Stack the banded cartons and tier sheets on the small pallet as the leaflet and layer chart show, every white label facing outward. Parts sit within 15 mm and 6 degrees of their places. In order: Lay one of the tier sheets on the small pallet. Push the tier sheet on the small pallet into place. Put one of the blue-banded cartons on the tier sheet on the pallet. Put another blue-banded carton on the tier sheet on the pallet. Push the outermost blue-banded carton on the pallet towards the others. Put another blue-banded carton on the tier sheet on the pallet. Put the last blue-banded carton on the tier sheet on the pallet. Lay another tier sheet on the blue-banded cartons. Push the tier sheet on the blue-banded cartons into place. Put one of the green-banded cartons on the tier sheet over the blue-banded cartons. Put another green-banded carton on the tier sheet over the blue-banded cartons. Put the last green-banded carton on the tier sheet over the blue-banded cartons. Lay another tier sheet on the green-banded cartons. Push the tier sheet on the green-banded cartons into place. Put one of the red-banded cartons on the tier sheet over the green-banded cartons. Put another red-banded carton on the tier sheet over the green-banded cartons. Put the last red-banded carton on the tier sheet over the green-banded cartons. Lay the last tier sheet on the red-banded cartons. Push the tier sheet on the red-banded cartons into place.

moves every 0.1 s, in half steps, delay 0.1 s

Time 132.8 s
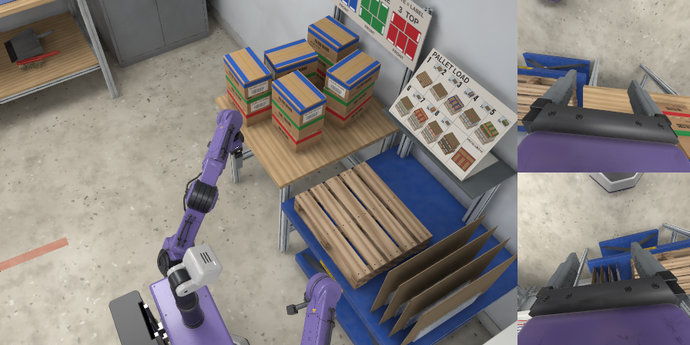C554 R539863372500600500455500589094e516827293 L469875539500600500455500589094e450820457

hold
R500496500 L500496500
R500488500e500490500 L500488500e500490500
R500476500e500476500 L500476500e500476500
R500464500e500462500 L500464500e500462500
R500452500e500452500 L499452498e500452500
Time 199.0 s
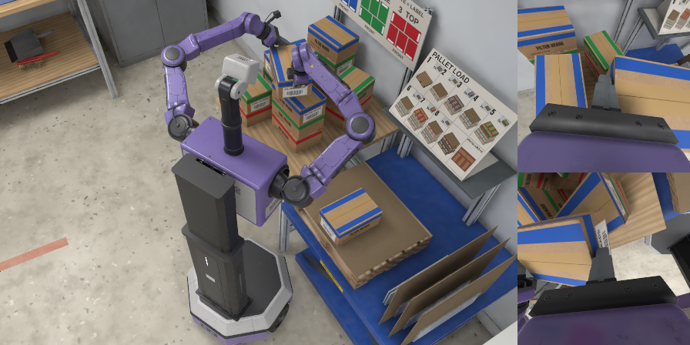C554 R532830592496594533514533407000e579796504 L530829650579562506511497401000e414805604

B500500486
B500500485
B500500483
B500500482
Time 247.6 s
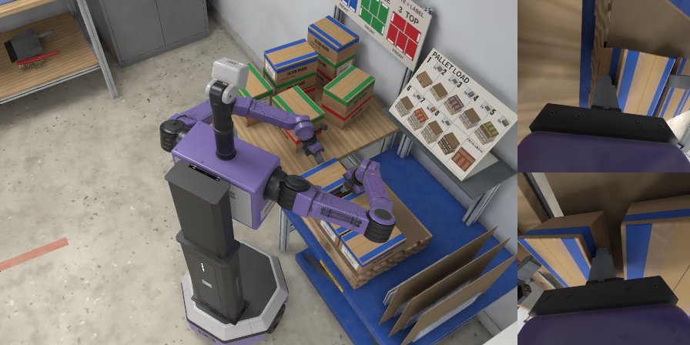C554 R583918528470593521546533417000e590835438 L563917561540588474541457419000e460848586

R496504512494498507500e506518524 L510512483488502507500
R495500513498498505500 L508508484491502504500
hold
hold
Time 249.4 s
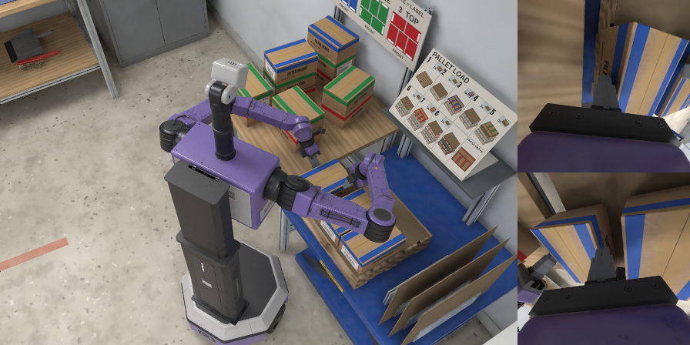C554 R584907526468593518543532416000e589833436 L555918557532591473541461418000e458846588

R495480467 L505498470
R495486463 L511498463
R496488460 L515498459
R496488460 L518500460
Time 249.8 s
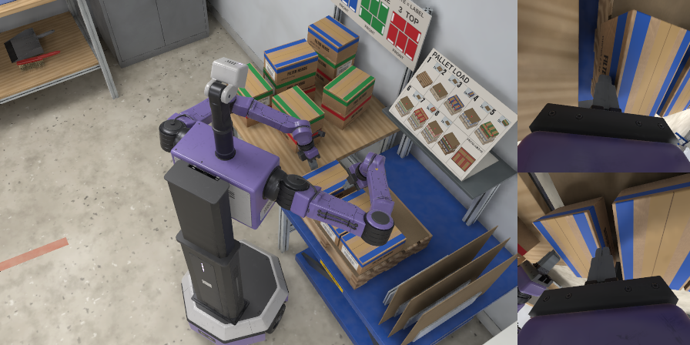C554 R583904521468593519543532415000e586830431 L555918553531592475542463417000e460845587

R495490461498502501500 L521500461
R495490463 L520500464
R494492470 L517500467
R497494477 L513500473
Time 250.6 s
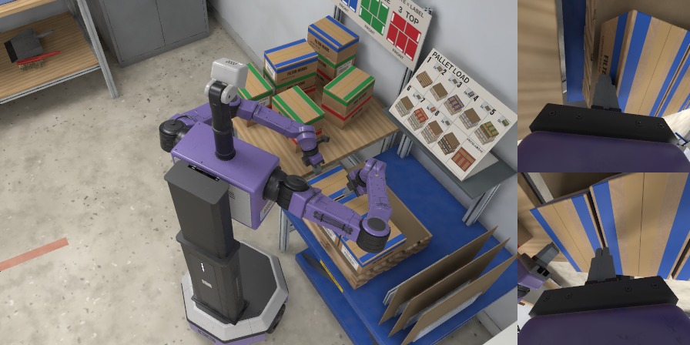C554 R581901513468593518542531415000e582827424 L559918547531592475542463417000e464845583

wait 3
R500500496
R502500495
hold
hold
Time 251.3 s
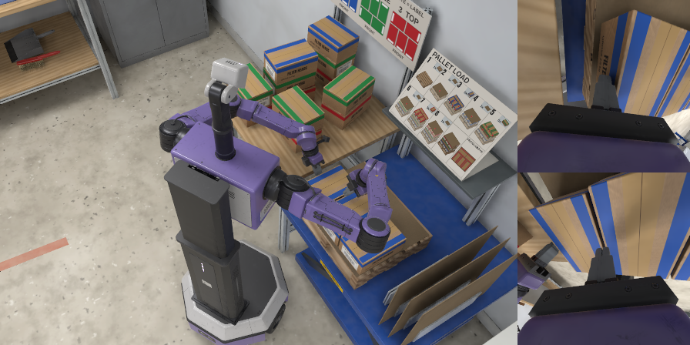C554 R582901513468593518542531415000e582827424 L559918547531592475542463417000e464845583

hold
L499500498
L497498503
L496490506
L497478508
L501456513
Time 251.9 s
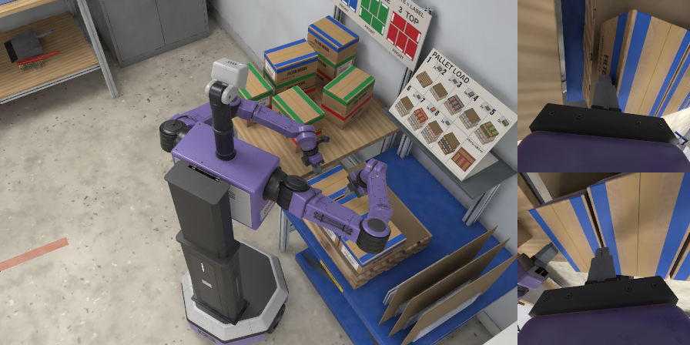C554 R582902513468593518542531415000e582827424 L558917547531592474541463417000e463845584

R498496501 L506436515
R500482500 L509410516
R500462500 L512392512
R500432500 L508378510
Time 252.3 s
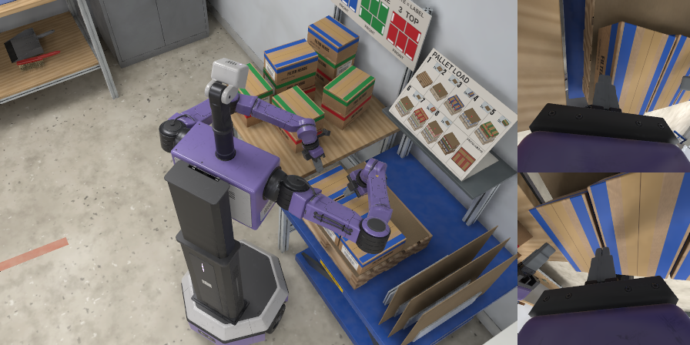C554 R582900513468593518542531415000e582827423 L559906550531591474541463417000e463838586

R498406501e488482488 L505370507
R495386504502500499500e489488485 L500368506
R491380510e495492493 L494372511502500499500
R482390529505500496500e506500510 L484388528503500497500
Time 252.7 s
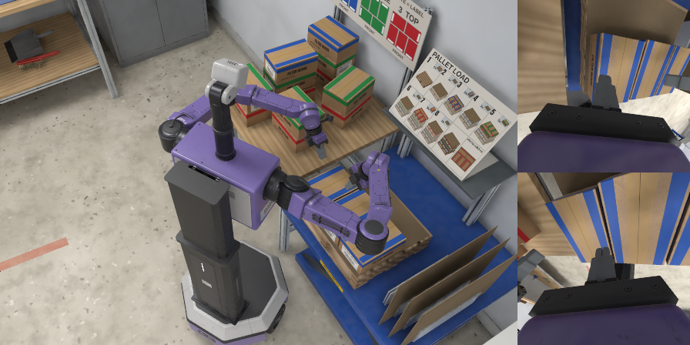C554 R582888513468593519542531415000e580825422 L560888551531591474541463417000e462830587

R471412549508498492500 L471410549504498494500
R455438579512498486500 L454438578507498491500
R443458602515498483500 L442458600511498489500
R434472616518500480500 L433472615512498486500
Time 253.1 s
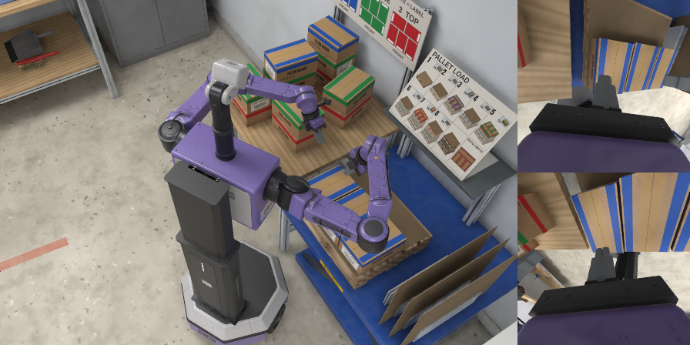C554 R578871520472593522543533416000e582826425 L556871558534591477541463416000e456821591

R429478621519500479500 L429478621512498486500
R430480622519498479500 L429480621512498486500
R430480622519498479500 L429482621514498486500
R430480622519498479500 L429482621514498486500
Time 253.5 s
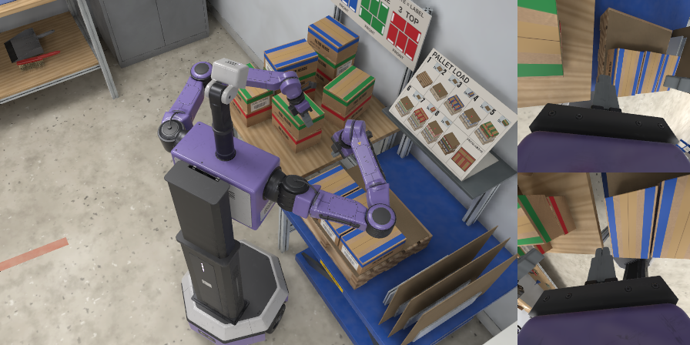C554 R566867542484593532549535420000e593832446 L544866580543589484539466414000e435820599

R430480624521498478500 L427482621514498486500
R429482625521498478500e507516647 L426480620512498486500
R429482625521498478500e497512644 L426480620512496488500
R428482623521498478500e483504646 L428480619512496486500
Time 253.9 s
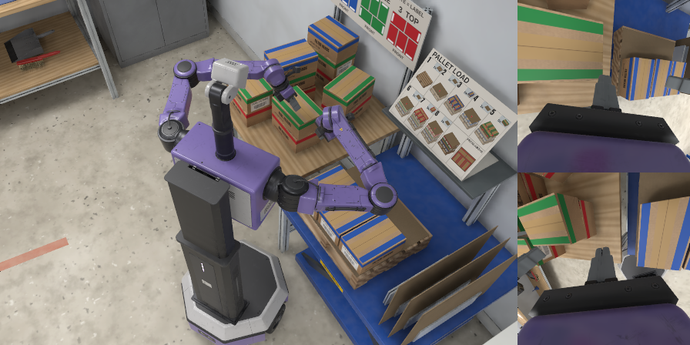C554 R554864562495591542554537425000e595834471 L532863600551586491537469412000e418821602

R430482622521498478500e473494639 L429482621514496486500
R430480622521498478500e464488632 L429480621514496486500
R430480624521496478500e454488628 L427482621514496486500
R430480624521496478500 L427480621514496486500
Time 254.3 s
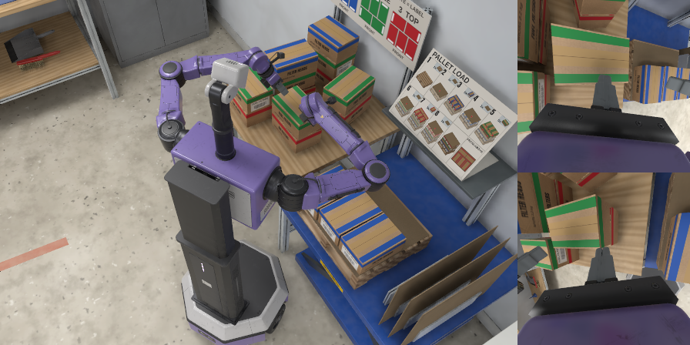C554 R543860583506585552560539430000e590833494 L520860620558582499536473411000e406823601

R430482624521496478500 L427482621514496486500
R430480624521496478500 L429480621514496486500
R430482622520496476500 L429480621514496486500
R432482622520496476500 L429480621514496486500
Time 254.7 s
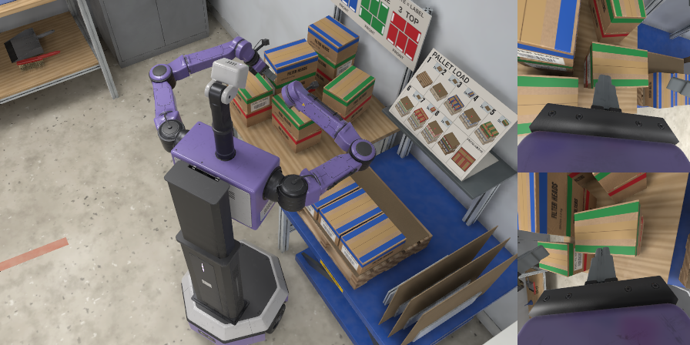C554 R531857603514578561566538435000e579830512 L508857640564576506536476410000e398825599

R432480624520496476500 L427480621514496486500
R432480624521494478500 L427480621514496486500
R432480624521494478500 L429480621514496486500
R432480622521494478500 L429480621514496486500
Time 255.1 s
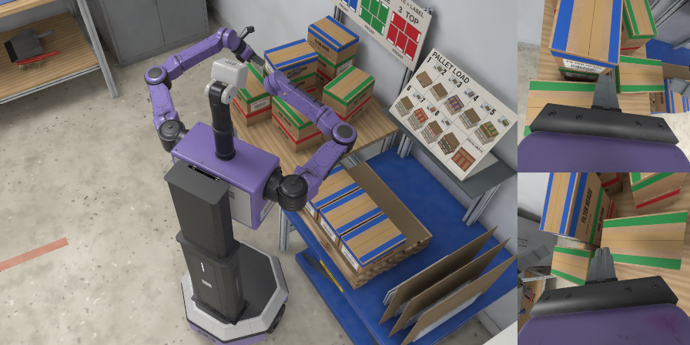C554 R520854624522569569572536441000e563827527 L496853661570570512536480409000e395826599

R432482622521494478500 L430480618514494486500
R437482613519494479500 L433482610512494486500
R444484599516494482500 L440484596510496487500
R459486573514496486500 L456488572507496491500
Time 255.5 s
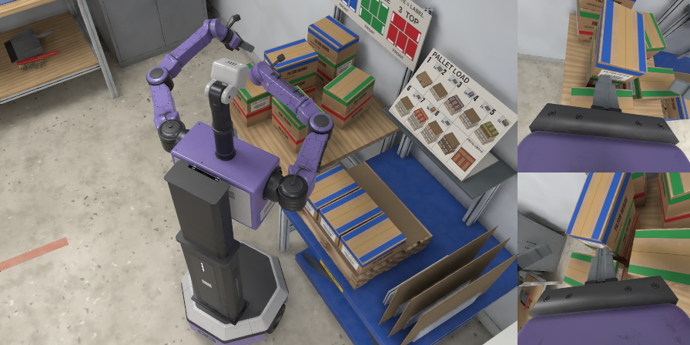C554 R510851642527559576578533446000e547826534 L486851678575564518537483409000e398827600

R475490549509498490500 L472492548506498493500
R489496526 L487494525
R498498512
hold
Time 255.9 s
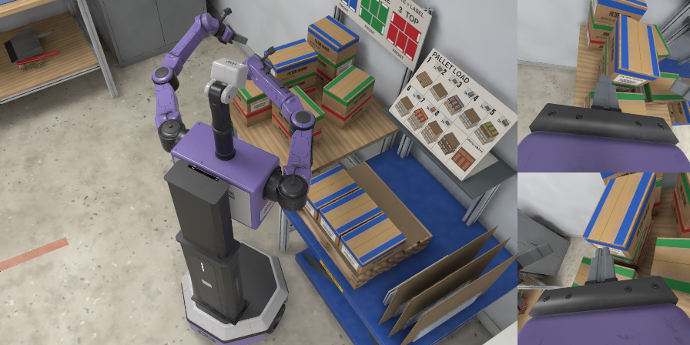C554 R504849652530553579581531449000e533827538 L480849688578559521537484408000e403828601

R503500501502500499500
hold
hold
hold
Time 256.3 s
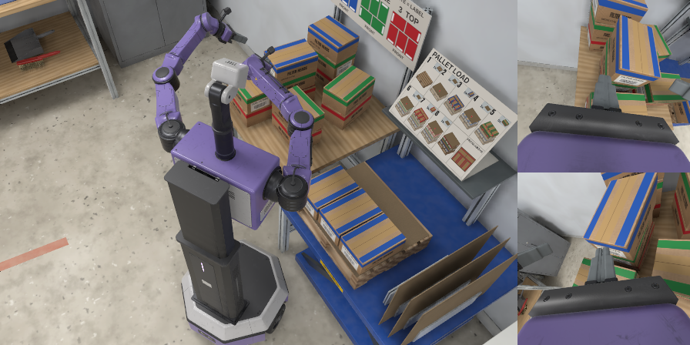C554 R504849652530553580581531450000e533827538 L480849689578559521537485408000e403828601

hold
B501500499
B510500489
B525499471
R508504503 L510504504 B539498454
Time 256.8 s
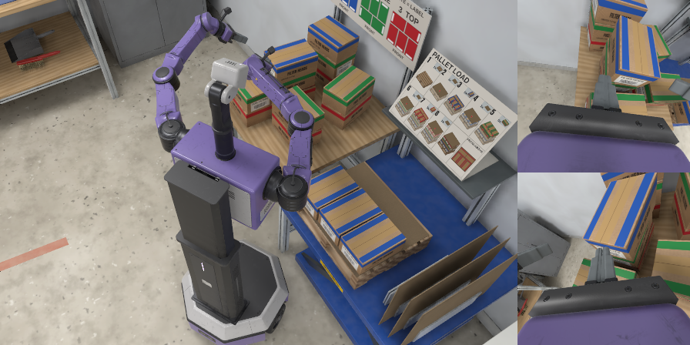C554 R506849652531552580580531449000e534827538 L481848689578559521536485408000e404828602

B543498449
L515508505 B538499457
B523499474
R485488489
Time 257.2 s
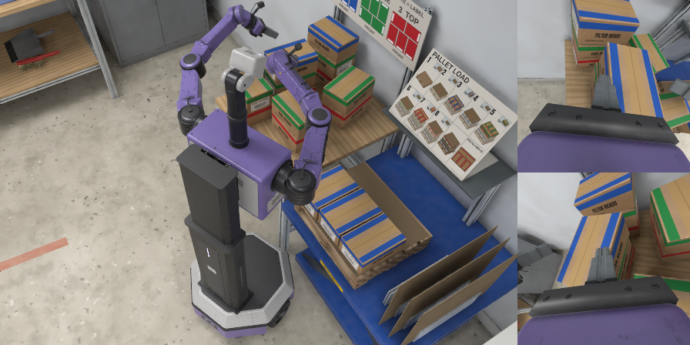C554 R541851660541553574572531438000e552827542 L523851700579560509523484404000e433828624

R479486487 L477486486
hold
hold
hold
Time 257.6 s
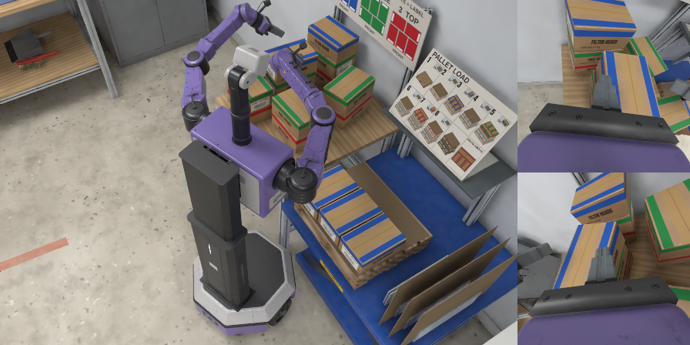C554 R538848658542552575572531438000e551827542 L520847697580559510523485404000e432827624

L516518513
hold
R493494494
hold
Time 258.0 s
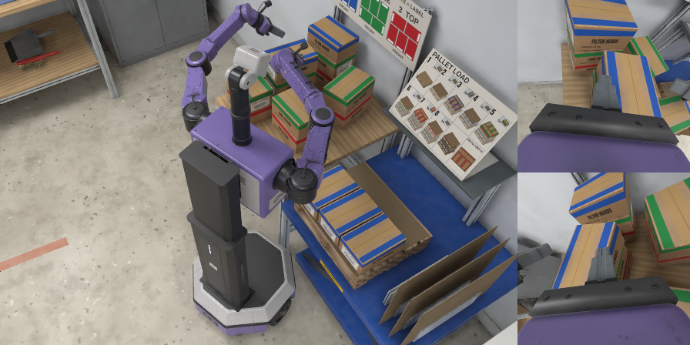C554 R541850660542553574572531438000e551827542 L523850699580560509523484404000e433828624

hold
hold
hold
R500510500 L500510500
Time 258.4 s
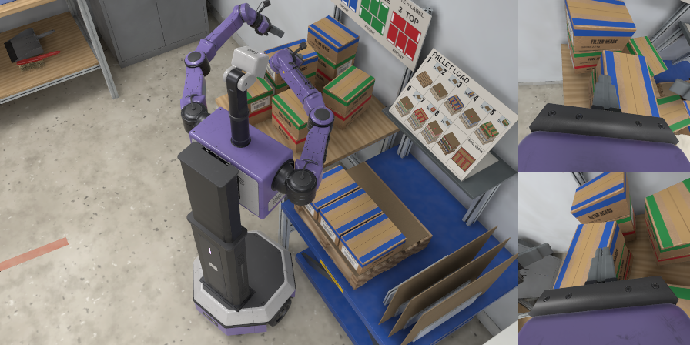C554 R541850659542553574572531438000e552827542 L522849699580559509523485404000e433828624

R499522498 L500520496
R502546499498500501500 L503546497
R503568503 L506568498501500502500
R502576506 L506578498
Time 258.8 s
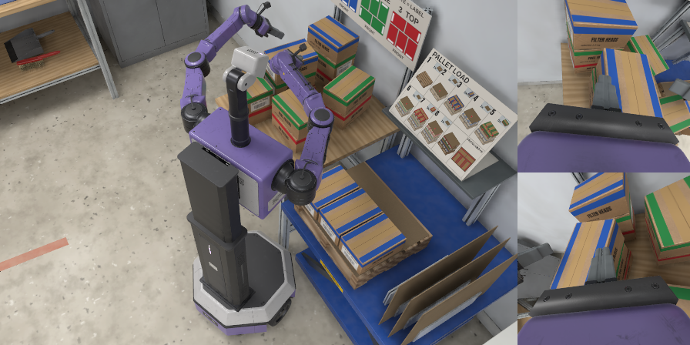C554 R541854659542553574572531438000e552830542 L522854698580559509523485404000e432830624

R499572507 L504572494
R497550508 L502550490
R495530509 L504530488
R494512511 L506512484
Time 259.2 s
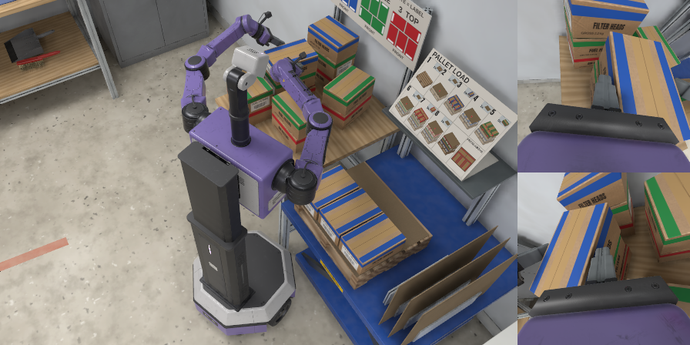C554 R541865661542553574572530438000e549834542 L523865697580560510523485404000e431834624

R493504514 L510504478
R494500511 L509500481
hold
hold
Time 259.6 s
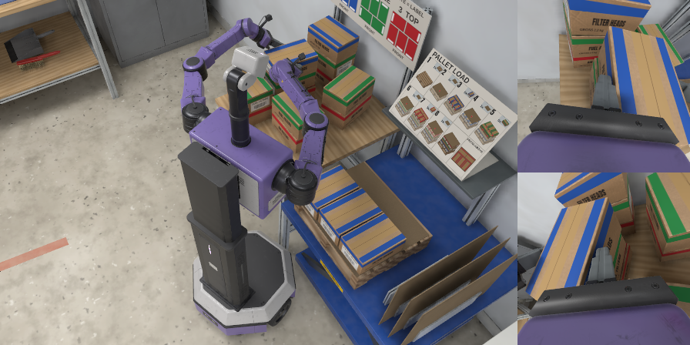C554 R540866661542554573571530437000e547835543 L523866696579560512525486404000e429834623

R496500510
hold
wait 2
R496494510 L510492483
R496484510 L510484483
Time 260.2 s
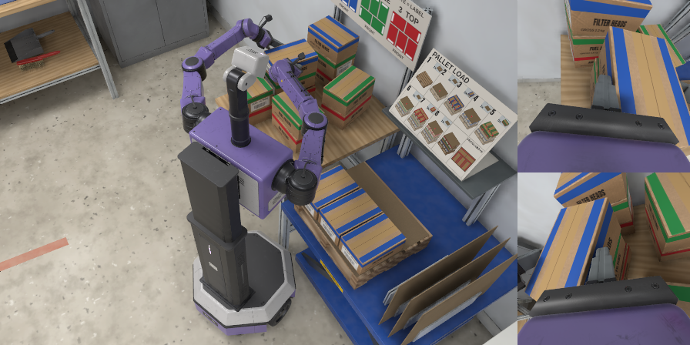C554 R540866661543554573571530436000e546834543 L523866696579560513526487404000e428834623

R496466510 L509464481
R495444509 L509444479
R493426499504492500500 L507426471498500496500
R495418487506486500500 L506420456498494496500
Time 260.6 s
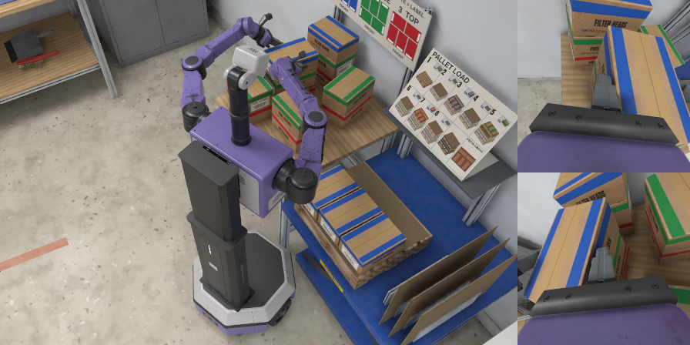C554 R541863663543556571571528435000e546832543 L523863697578561512526486404000e427832623

R504432479506476500500 L502432438500482496500
R513448475504466500500 L500446426500474496500
R518466471502460499500 L497466415498464494500
R518472466502456499500 L496472406498460494500
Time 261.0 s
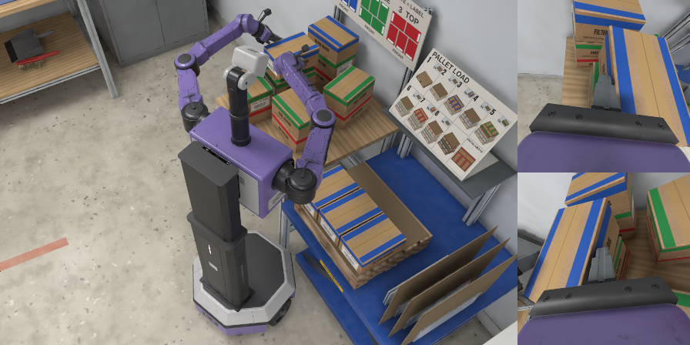C554 R543855659534556576578528444000e560829539 L521855691575562524539487409000e416828621

R515476463501454497500 L496476398500458494500
R512476462504452498500 L497476393500458494500
R511478463504450498500 L499476394501458493500
R508478466504450498500 L500478396501458493500
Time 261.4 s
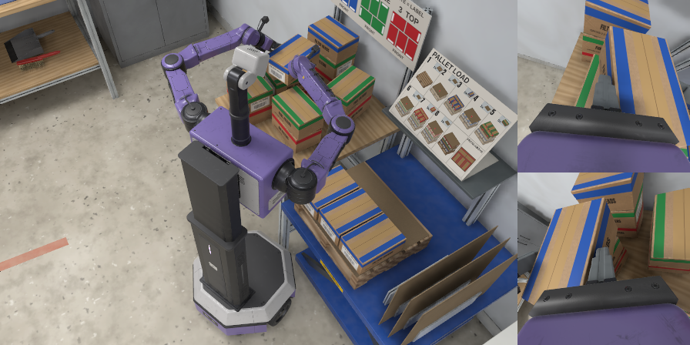C554 R548854653516558580590525464000e574831531 L519853678566562543563487424000e406826617

R504478468504452498500 L503478397502456495500
R502476469504452498500 L503478397502456495500
R498474468504452498500 L504478396502456495500
R497476467506450498500 L506478396502456495500e542484517
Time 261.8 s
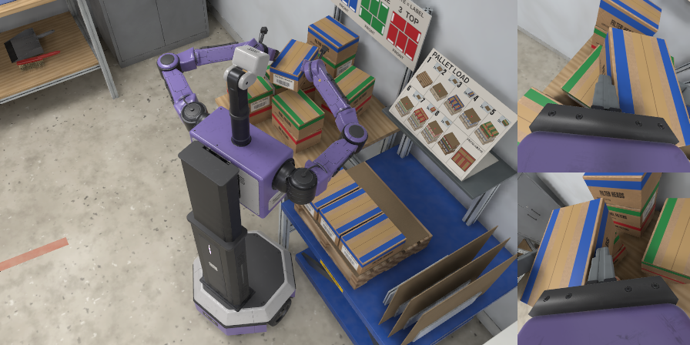C554 R552853648497559581597523487000e582833524 L516852663550562561582487445000e406824617

R495476467506450498500 L509478397502456495500
R492476466506452500500 L511480396502456495500
R491474467504452500500 L513480397504456494500
R486476467504452500500 L516480398504456494500
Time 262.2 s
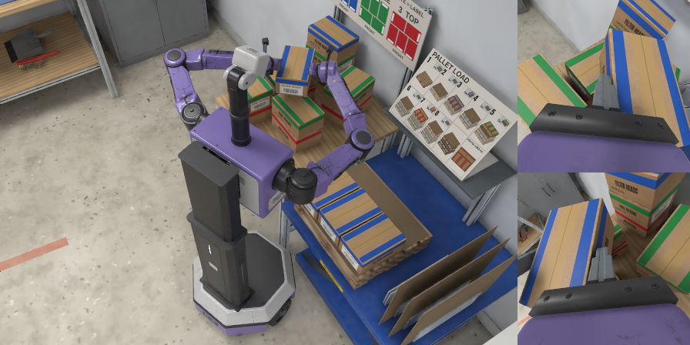C554 R554852643480560578597520509000e585834520 L516851650534561571594487467000e414821620

R485474465504452500500 L519480399503456497500
R483476464506452500500 L520482398503456497500
R481476465507450501500 L524482401503456497500
R478476464505450502500 L526482400505456496500
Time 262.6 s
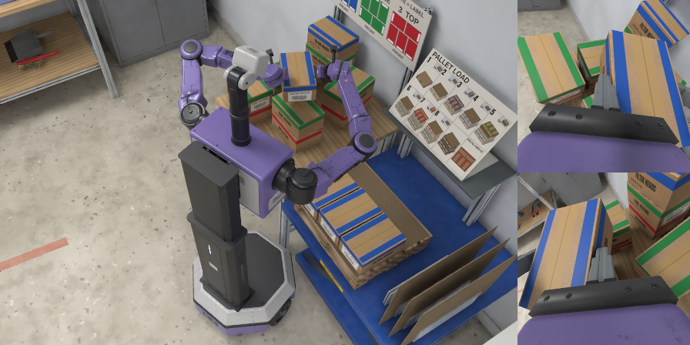C554 R556851637462561569592517536000e587835517 L517850632509561579599487499000e437808620

R476476462505452502500 L527482404505456496500
R474478463505454502500 L527486409505458496500e617436447
R475486465505458502500 L526492422503464497500e600446443
R474490470503464503500 L524498438503472497500e581458449
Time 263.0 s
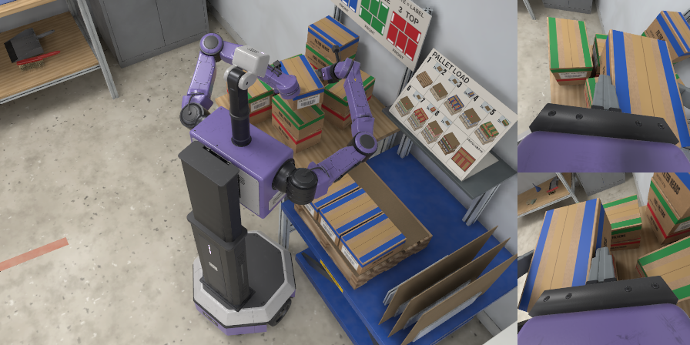C554 R555850633449561560582515555000e587835518 L519850619489561579596487523000e453800615

R476496478 L521502461503482497500e554474462
R476496484502484506500 L515502479
L510498492505500496500
hold
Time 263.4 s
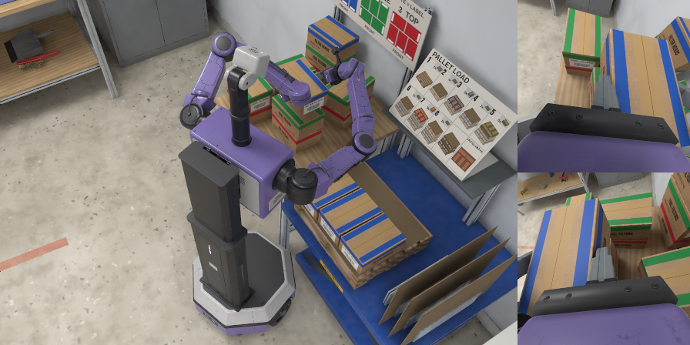C554 R555852630441561553574513566000e586836519 L521852610477561576592487538000e464794608

hold
L509490501
hold
R481484491
R479488491 L507494501
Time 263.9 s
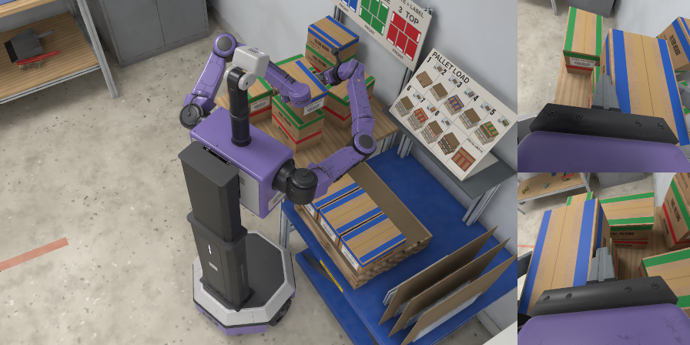C554 R555852630441561553573513567000e586836519 L521852610477561576591487538000e464794608

R476494490500494504500 L506500500506504498500
R476506490 L506512500506502498500e509500496
R476518490 L506524500e514504496
R478526490499494507500 L506532500e514510498
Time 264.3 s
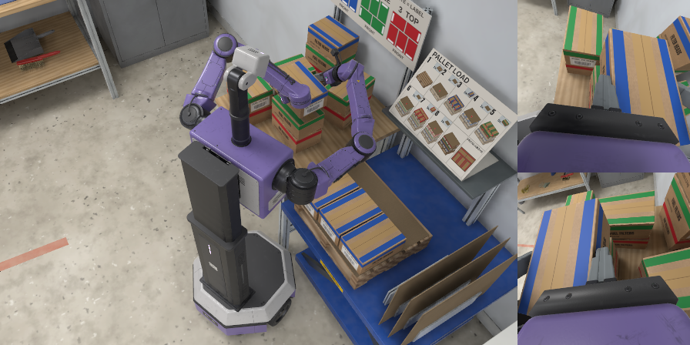C554 R554855630441561552573513567000e586837519 L521854610476561576591487539000e465795608

R478526490 L508532499
R479522491 L509528501
R479518491 L509522501
R479514491 L509518501
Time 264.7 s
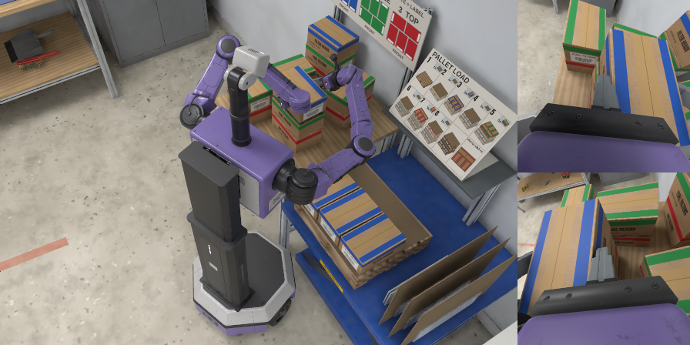C554 R554862630440561552572513568000e586841518 L521861609476561576591487539000e467798608

R481510491 L509516501
R481506491 L509514501
R481500491 L510510502
R481498491
